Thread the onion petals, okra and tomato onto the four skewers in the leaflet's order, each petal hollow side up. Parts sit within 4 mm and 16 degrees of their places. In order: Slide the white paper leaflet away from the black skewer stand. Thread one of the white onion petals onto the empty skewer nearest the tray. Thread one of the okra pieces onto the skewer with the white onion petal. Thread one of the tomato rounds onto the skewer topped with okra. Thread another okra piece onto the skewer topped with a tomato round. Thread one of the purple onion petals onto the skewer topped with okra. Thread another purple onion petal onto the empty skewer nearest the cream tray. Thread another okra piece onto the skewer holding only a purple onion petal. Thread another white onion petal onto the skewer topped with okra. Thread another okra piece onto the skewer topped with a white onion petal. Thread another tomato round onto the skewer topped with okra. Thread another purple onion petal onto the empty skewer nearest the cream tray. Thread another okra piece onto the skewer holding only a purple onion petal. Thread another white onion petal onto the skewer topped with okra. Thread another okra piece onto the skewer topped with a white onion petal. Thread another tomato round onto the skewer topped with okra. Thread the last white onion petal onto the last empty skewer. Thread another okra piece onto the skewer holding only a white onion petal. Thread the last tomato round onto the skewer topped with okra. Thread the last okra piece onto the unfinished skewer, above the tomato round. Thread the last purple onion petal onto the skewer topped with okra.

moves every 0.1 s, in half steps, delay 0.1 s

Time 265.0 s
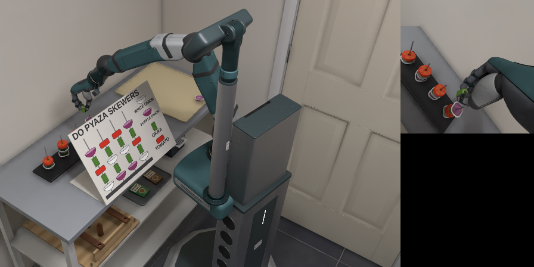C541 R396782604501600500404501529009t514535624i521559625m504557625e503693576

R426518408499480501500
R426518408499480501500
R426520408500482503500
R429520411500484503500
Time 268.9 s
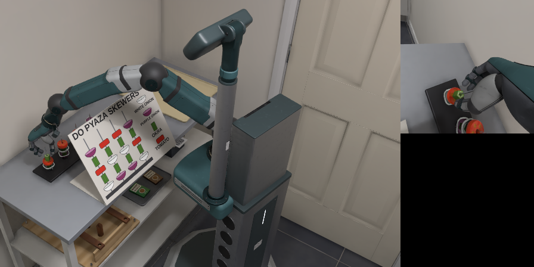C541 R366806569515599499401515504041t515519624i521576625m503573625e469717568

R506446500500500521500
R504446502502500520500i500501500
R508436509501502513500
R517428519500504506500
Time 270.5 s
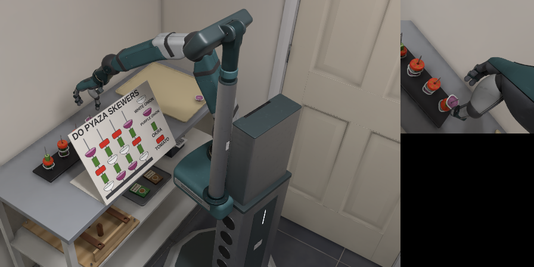C541 R403783615499600500408500538062t515508624i521585625m504585625e504693577

R574504600501524499500
R574504598501524499500
R574504598501524499500
R574506598501524499500
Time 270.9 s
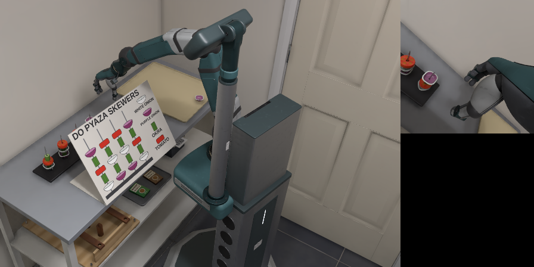C541 R418784634500600500416500553062t515508624i521585625m504585625e510691580

R575508599500526500500
R575508599500526500500
R575508596501524499500
R577510595501524499500
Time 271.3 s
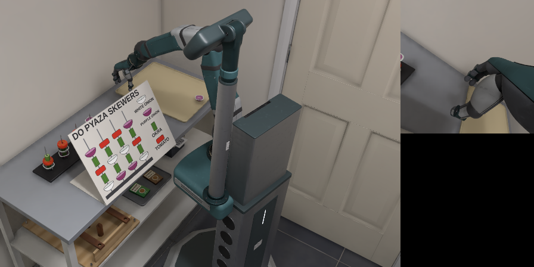C541 R433785653499600500427500568062t515508624i521585625m504585625e514691583

R581510594501524499500
R587512589501524499500
R592512582500524500500
R598512574500524500500
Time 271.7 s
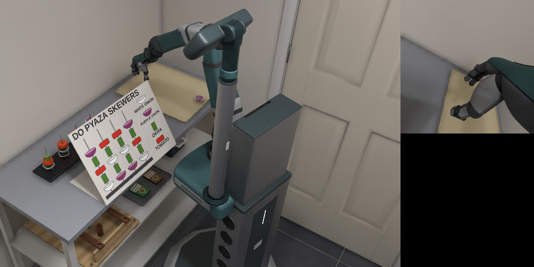C541 R449788671500600500440500580062t515508624i521585625m504585625e516691588

R604512565500524500500
R607512557501524499500
R612510547501524499500
R617510538500524500500
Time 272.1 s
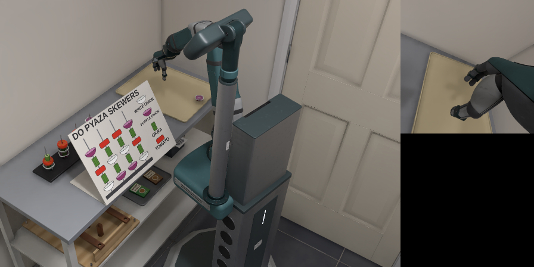C541 R470790683500600500455500589062t515508624i521585625m504585625e520692592

R620510529500526500500
R620514524500526500500
R616520519501524499500
R612526518500522497500
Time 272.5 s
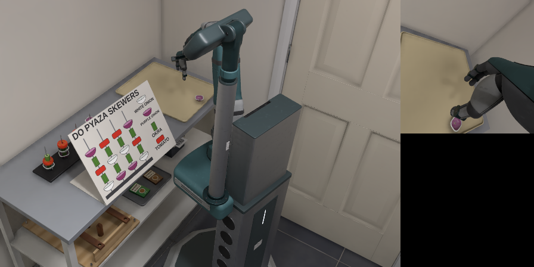C541 R493793688499600500472500596062t515508624i521585625m504585625e526691592

R596536514499520499500
R574548511500516500500
R546562507
R525574504500504497500
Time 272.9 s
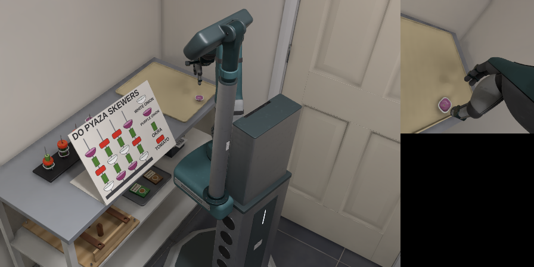C541 R510801690499600500485500599062t515508624i521585625m504585625e529692595

R511580503
R504580502500500500500
R501564499
R501540499
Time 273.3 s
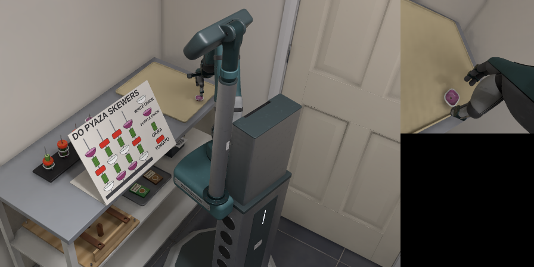C541 R512817691500600499485501599062t515508624i521585625m504585625e528697606

R500518500
R500506500
hold
hold
R500506503t500506500i500495500m500495500
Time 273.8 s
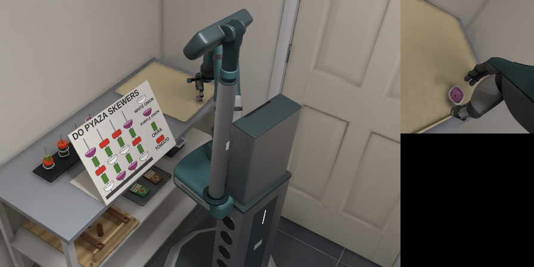C541 R512821691500600500485500599062t515508624i521585625m504585625e528699610

R500516506
R498522507i500495500
R498526504t500504500i500495500m500496500
R497524503t500504500i500495500m500496500
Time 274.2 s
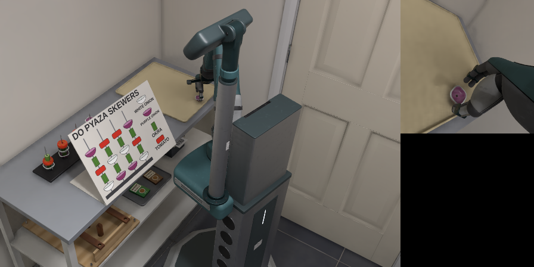C541 R512825692500600500485500599052t515514624i521580625m504580625e527700612

R499522501t500504500i500495500m500496500
R500514500t500504500i500495500m500496500
R500508500t500504500i500495500m500496500
Rt500504500i500495500m500496500
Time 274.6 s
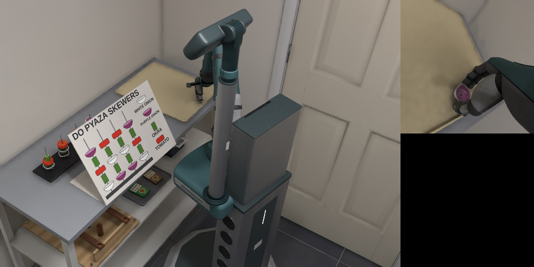C541 R511828692500600500485500599041t515518624i521574625m505575625e527703615

Rt500504500i500495500m500496500
Rt500504500i500495500m500496500
Rt500499500i500501500m500496501
Rm500496501
Rt500504499i500497499m500501500
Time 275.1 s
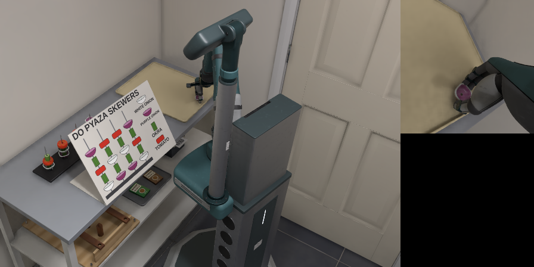C541 R511829692500600500485500599035t515520625i521570626m505570625e527703616

R501498499t501510499i500494499m500500499
R501484499t501507499i500495499m500501499
R500466500m500499499
R490442498500498500500t500506499i500495499m500498499
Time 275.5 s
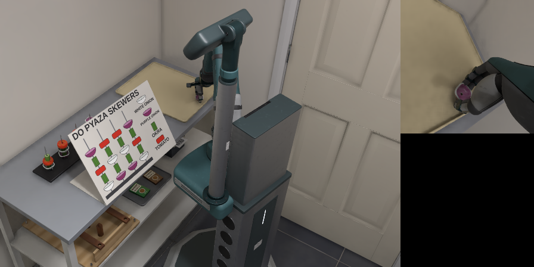C541 R512828692500600500485500599034t515522624i521570625m505571625e527702615

R478426496500494500500
R456418493500490500500
R434420492500486500500t501507499i499495499
R416428490500482500500
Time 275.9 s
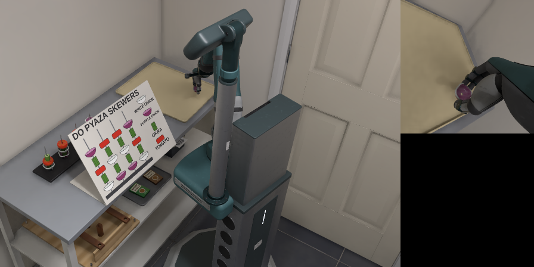C541 R507813691500600500481500598033t515522624i522570625m505570625e527696605

R404436486500480500500t501508499i499494499
R397442484500478500500t501509499i500493499
R395446484500478500500m500498500
R392448478499478501500
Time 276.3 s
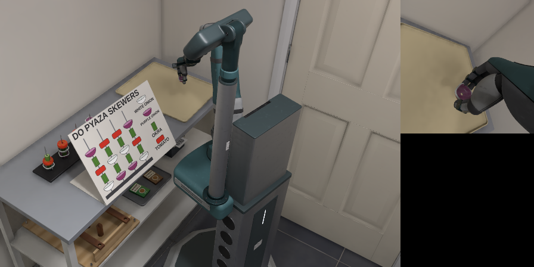C541 R489799689500600500468500595033t515522624i521570625m504570625e524693596

R391452471499478501500t501509498
R393456461500478500500
R395462452500476500500
R397466442500476500500
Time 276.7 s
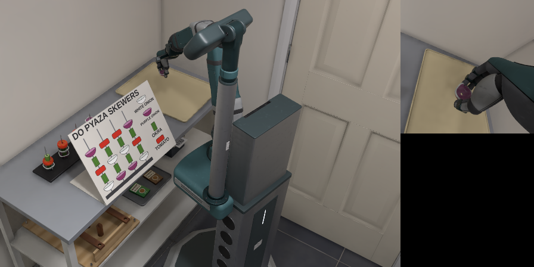C541 R467789683500600500453500588032t515522624i521570625m504570625e520692593

R400472433499476501500
R405478427499478501500
R411484418499476501500
R416488412501476501500
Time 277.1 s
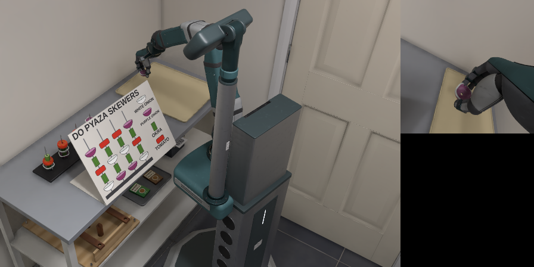C541 R448783671501600500438501579032t515523624i521570625m504570625e517691588

R419492406501476501500
R422496404499476501500
R423500402499476501500
R423504402499474501500
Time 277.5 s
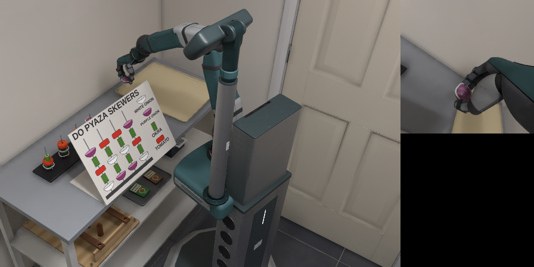C541 R432781653500600500425500566032t515523624i521570625m504570625e515690583

R425506401500474500500
R425508401500476500500
R425510401499476501500
R425510401499476501500
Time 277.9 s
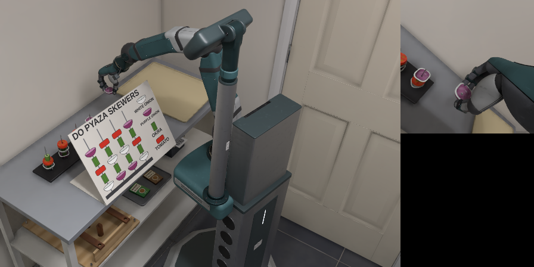C541 R416782634500600501414500552032t515523624i521570625m504570625e511691580

R425510401499476501500
R426512402499478501500
R426514402499478501500
R426514402500478500500
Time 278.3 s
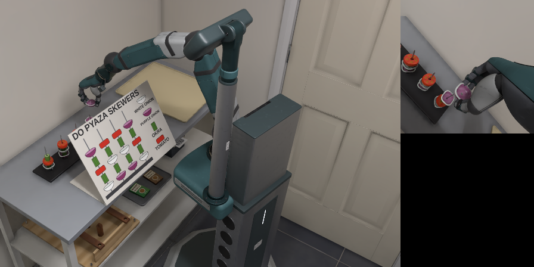C541 R401784614500600500407500536032t515523624i521570625m504570625e504693578

R426516402500478500500
R426516402499480501500
R426516402499482501500
R429516402499482501500
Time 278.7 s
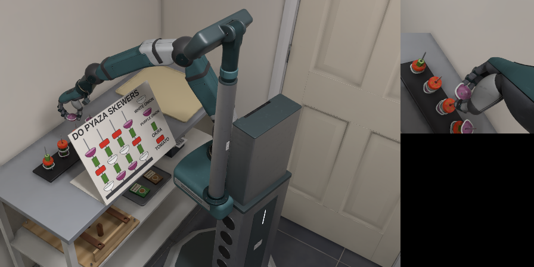C541 R386786595501600500402501521032t515523624i521570625m504570625e493697575

R430518404499482501500
R437520414500484503500
R446522428500486503500
R463522450
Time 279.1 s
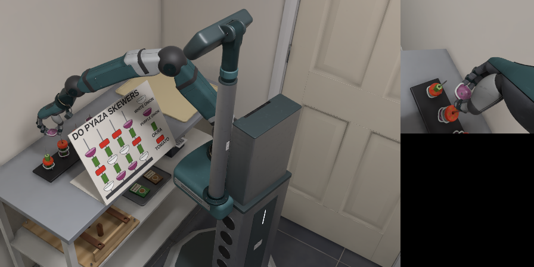C541 R372790576500600500400500509032t515523624i521570625m504570625e482704570

R479520470500496500500
R492512488
R499506496
hold
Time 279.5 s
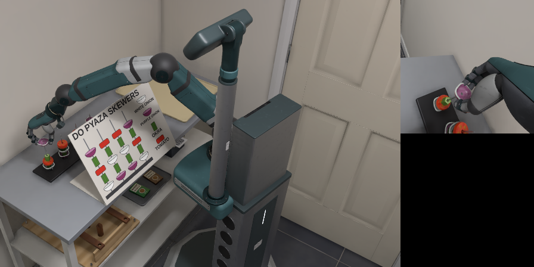C541 R366794569501600500400501504032t515523624i521570625m504570625e477708568

hold
R500504500
R501510501
R501516501
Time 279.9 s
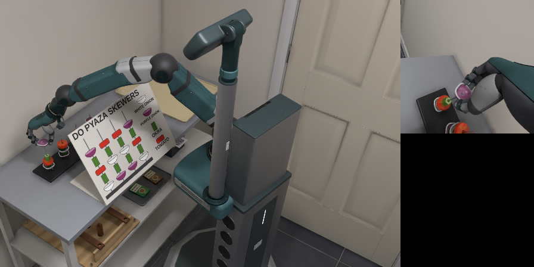C541 R366794569500600500400500504032t515523624i521570625m504570625e477708568

R500518500500500500500
R499522501499500496500t500508499i499492498m500497499
R497526500499500490500
R496530501499500484500
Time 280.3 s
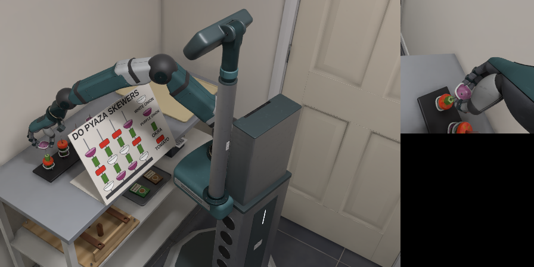C541 R366798569501600500400501504032t515522624i521570625m504570625e476710568

R494530500500500482500
R496530501499500484500
R497528500499500490500
R500520500500500494500
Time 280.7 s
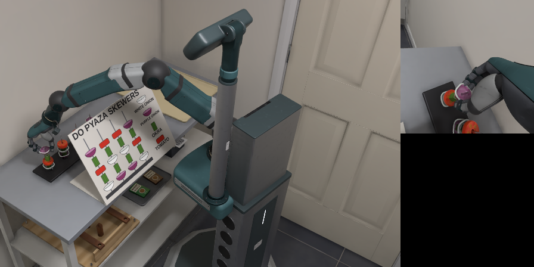C541 R366804569513599499401513504032t514522625i521569625m504569625e470716568

R500512500
hold
hold
R500500500
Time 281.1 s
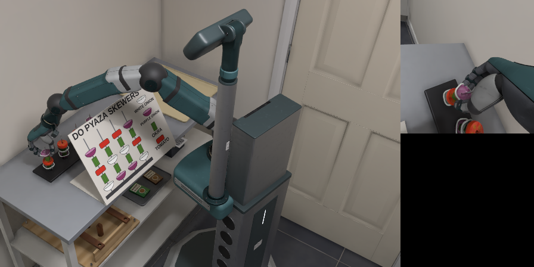C541 R366808569516599499401516504032t514522625i521569625m504569625e468718568

hold
Rt501507499i500495499m500499500
Rt500502500i500498500
R500498500t500499500i500501500m500501500
R500496500t500497500i500503500m500503500
R501494501t500495500i500505500m500505500
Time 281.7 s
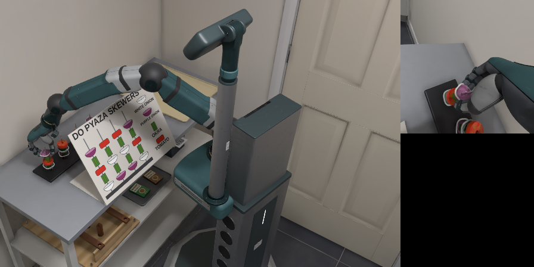C541 R366808569515599499401516504034t514520625i521570625m504570625e468718568

R501484501500500503500t501486499i500516500m500515500
R503470500500500508500t501489500i500514500
R506444500502500520500
R511424503501500526500t500498500i500503500
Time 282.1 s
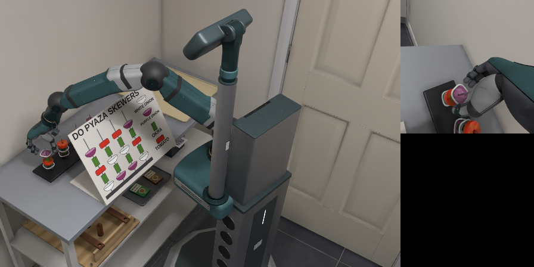C541 R366804569513599499401513504058t515510624i521583626m504582625e470715568

R522422513500502518500
R534432523500504508500
R552444537500508500500
R568456546499510499500
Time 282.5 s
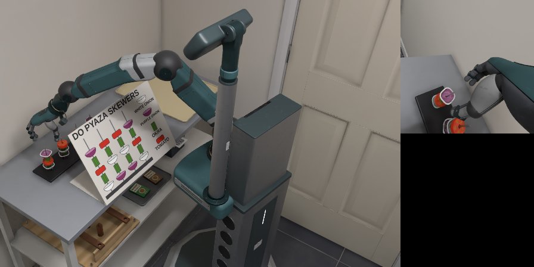C541 R370789571499600500400499506063t515508624i521586626m504585625e481705569

R570468548500510500500
R560476540501508499500
R544484531
R527492521500504497500
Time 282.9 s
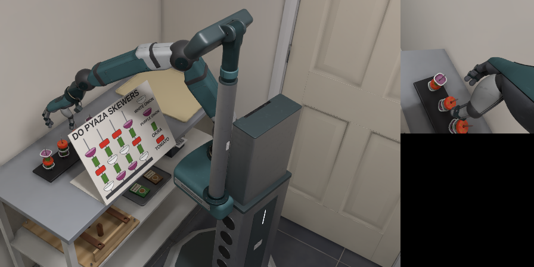C541 R383782580499600500401499513063t515508624i521586626m504585625e494697570

R513496512
hold
hold
hold
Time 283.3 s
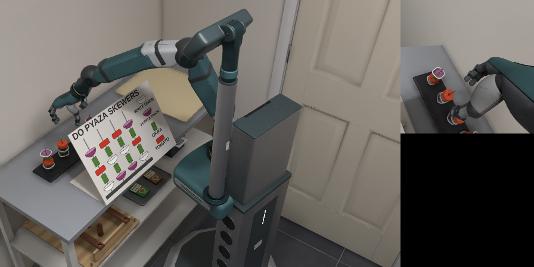C541 R387780583500600500401500514063t515508624i521586626m504585625e497695571

hold
hold
hold
hold
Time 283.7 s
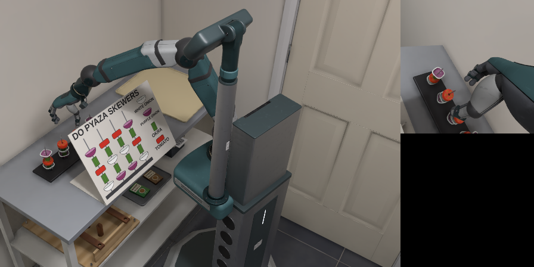C541 R387780583500600500401500514063t515508624i521586626m504585625e497695571

hold
hold
